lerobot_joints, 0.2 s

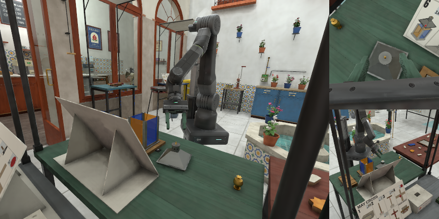R joints 47 20 108 54 36 91, 393 -262 951, 64 0 -77, 0 -100 0, 60. Torso joints 422. Camera 997 -379 1192, -96 10 -26, 9 99 4
{"j1.pos": 47.4, "j2.pos": 19.8, "j3.pos": 107.9, "j4.pos": 54.5, "j5.pos": 35.6, "j6.pos": 91.4, "grip.pos": 55, "t1.pos": 422.0}

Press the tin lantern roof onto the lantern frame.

{"j1.pos": 47.5, "j2.pos": 24.0, "j3.pos": 108.0, "j4.pos": 60.1, "j5.pos": 33.4, "j6.pos": 84.5, "grip.pos": 55, "t1.pos": 422.0}
